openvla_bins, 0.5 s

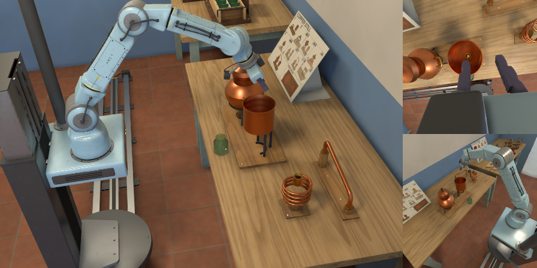R 212 -189 1557, 55 60 58, 15 61 -78, 43. Base. Camera 1176, -6 -78 -62

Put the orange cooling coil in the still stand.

128 128 128 128 128 128 151 128 105 128
